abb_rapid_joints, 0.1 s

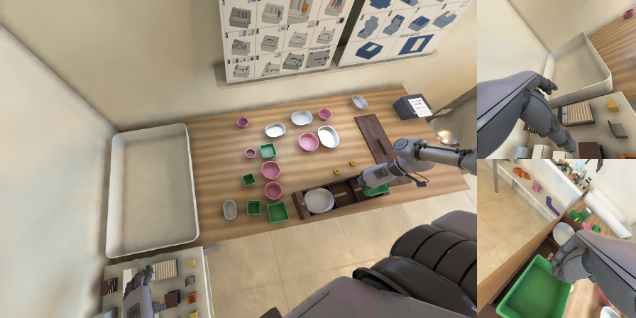R joints -54 77 78 134 -48 -129, 109 -603 915, -4 -12 -99, 21 97 -13, 0, tips 14 43 124, 21 55 125, 5 54 125, -12 43 55, -28 40 51. L joints -52 0 139 0 -43 0, 224 271 1000, 12 0 -99, -99 0 -12, 96, tips 15 12 123, 26 -105 124, 5 -106 125, -16 -106 122, -40 -102 103. Torso joints 642. Base. Head -31 68. Camera 209 -30 1731, 33 -20 -92, -52 -85 0
T_ROB_R: MoveAbsJ [-53.7,77.4,78.1,134.5,-48.5,-128.9], vmax, fine, tool0;
T_ROB_R: g_MoveTo 0.0;
T_ROB_R: Set_thumb [14.2,43.1,123.8];
T_ROB_R: Set_index [21.1,54.6,125.1];
T_ROB_R: Set_middle [5.0,53.5,124.6];
T_ROB_R: Set_ring [-11.8,42.5,55.4];
T_ROB_R: Set_little [-27.7,40.0,50.9];
T_ROB_L: MoveAbsJ [-51.6,0.2,138.6,0.0,-42.8,0.1], vmax, fine, tool0;
T_ROB_L: g_MoveTo 96.0;
T_ROB_L: Set_thumb [15.0,12.0,123.1];
T_ROB_L: Set_index [25.9,-105.4,124.4];
T_ROB_L: Set_middle [5.0,-106.2,125.3];
T_ROB_L: Set_ring [-16.1,-106.3,121.7];
T_ROB_L: Set_little [-39.7,-102.0,103.2];
Set_torso [642.5];
Set_base [0.0,0.0,0.0];
Set_head [-31.4,67.6];

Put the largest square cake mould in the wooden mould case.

T_ROB_R: MoveAbsJ [-43.8,69.7,71.8,125.6,-58.0,-128.0], vmax, fine, tool0;
T_ROB_R: Set_thumb [20.5,81.0,100.8];
T_ROB_R: Set_index [19.1,33.6,114.9];
T_ROB_R: Set_middle [5.0,35.8,113.4];
T_ROB_R: Set_ring [-11.6,42.6,55.3];
T_ROB_R: Set_little [-27.5,40.1,50.8];
T_ROB_L: MoveAbsJ [-51.6,0.3,138.6,0.0,-42.8,0.2], vmax, fine, tool0;
Set_base [0.1,-0.1,0.0];
Set_head [-31.2,67.6];
